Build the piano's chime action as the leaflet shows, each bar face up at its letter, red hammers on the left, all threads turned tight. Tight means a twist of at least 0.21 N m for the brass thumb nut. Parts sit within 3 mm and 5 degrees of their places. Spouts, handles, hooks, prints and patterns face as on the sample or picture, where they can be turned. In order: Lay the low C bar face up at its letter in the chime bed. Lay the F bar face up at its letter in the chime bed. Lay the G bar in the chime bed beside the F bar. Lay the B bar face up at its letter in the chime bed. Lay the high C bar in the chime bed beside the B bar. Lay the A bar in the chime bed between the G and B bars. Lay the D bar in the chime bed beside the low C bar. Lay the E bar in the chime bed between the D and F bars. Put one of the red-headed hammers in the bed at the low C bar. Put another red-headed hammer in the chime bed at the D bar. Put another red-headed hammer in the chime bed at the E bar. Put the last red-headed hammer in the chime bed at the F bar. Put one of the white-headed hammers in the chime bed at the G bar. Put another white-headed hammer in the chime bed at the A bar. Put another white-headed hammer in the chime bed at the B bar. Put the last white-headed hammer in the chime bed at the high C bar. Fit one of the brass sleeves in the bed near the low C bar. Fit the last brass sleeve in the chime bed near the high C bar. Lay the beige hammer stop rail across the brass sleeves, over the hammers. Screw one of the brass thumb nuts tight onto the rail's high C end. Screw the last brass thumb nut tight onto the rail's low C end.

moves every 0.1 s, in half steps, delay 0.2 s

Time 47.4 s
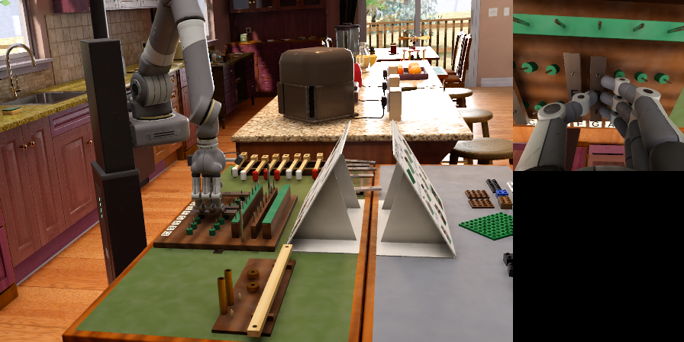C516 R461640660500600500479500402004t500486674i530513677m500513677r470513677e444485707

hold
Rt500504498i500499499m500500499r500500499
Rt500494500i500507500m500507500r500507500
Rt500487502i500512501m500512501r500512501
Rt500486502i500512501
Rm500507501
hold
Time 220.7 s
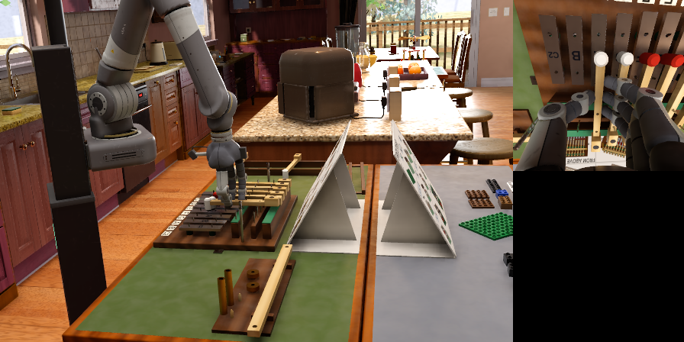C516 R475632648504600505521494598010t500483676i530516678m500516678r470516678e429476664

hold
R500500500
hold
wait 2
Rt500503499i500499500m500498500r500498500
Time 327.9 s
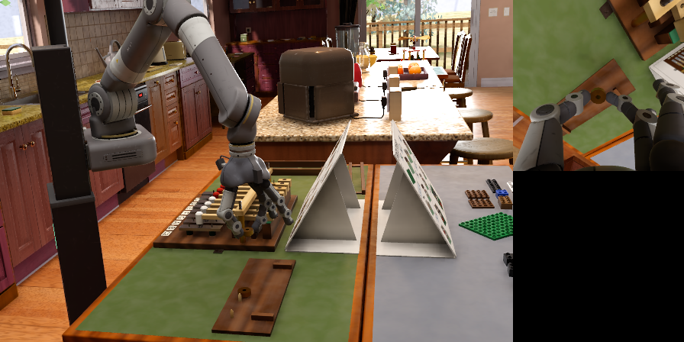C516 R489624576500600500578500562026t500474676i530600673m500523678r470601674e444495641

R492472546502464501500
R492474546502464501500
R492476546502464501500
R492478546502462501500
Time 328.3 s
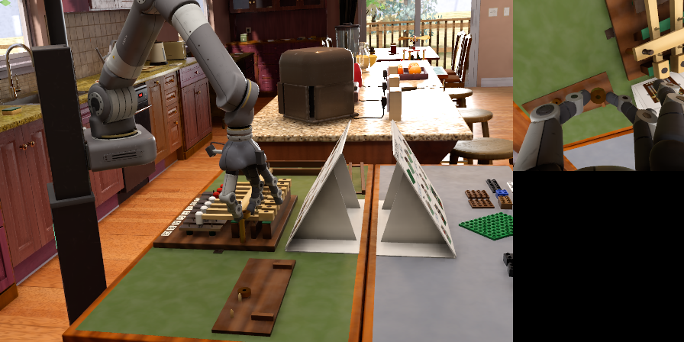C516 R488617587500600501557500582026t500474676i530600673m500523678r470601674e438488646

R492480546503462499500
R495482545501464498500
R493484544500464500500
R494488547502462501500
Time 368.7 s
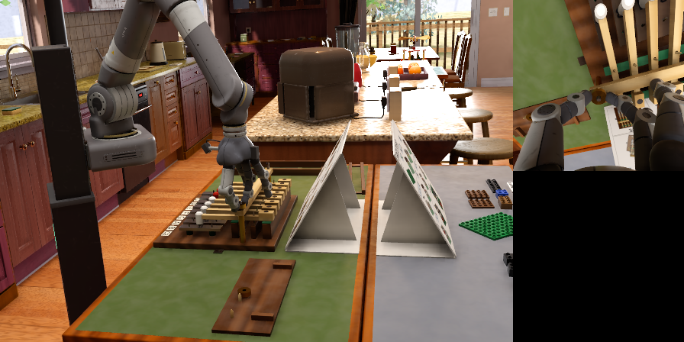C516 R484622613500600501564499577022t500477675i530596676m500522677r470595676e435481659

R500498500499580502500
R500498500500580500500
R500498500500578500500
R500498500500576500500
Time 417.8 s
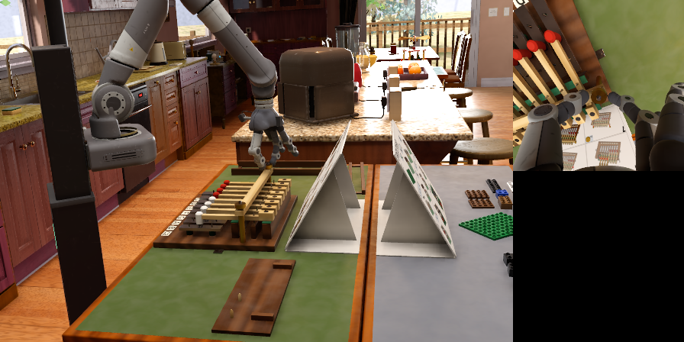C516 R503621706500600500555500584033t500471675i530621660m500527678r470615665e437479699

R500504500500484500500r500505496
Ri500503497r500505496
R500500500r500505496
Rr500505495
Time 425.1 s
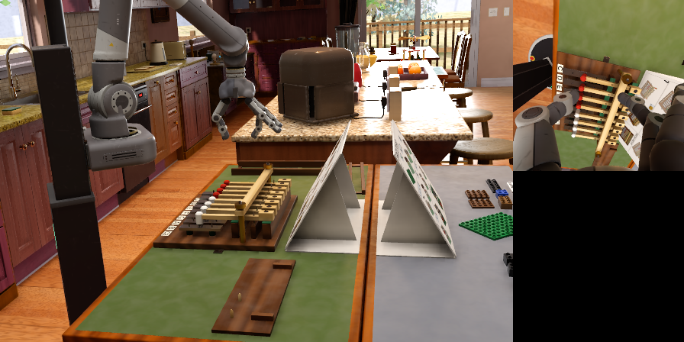C516 R481596707500600500600500500069t500453675i530625657m500545678r470622659e405466693

R493498501499492502500
hold
hold
hold
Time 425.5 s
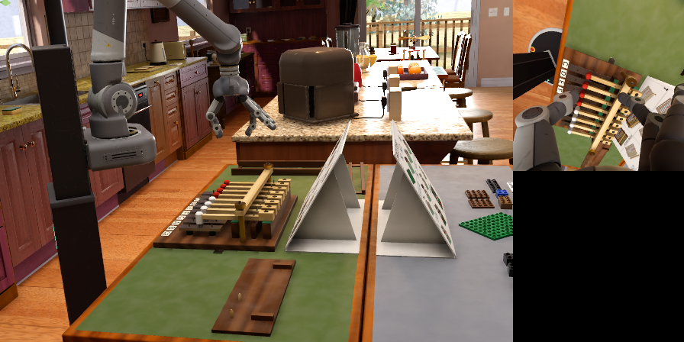C516 R478595706500600500600500510069t500453675i530625657m500545678r470622659e401466689

hold
hold
hold
hold
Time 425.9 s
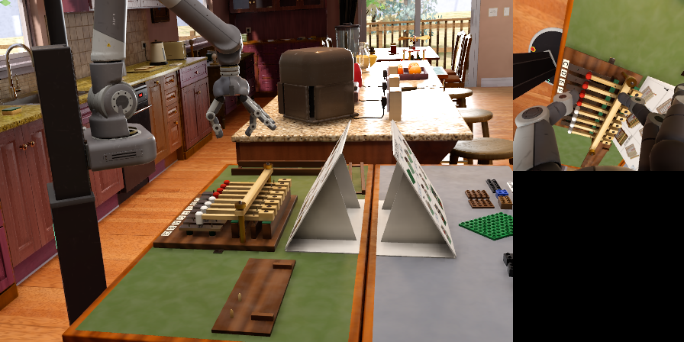C516 R478595706500600500600500510069t500453675i530625657m500545678r470622659e401466689

hold
hold
hold
hold
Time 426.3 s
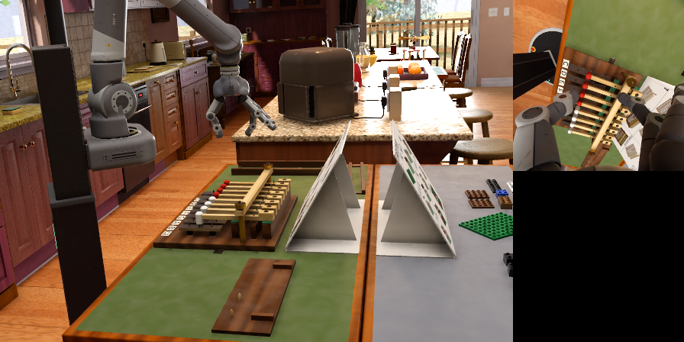C516 R478595706500600500600500510069t500453675i530625657m500545678r470622659e401466689

done
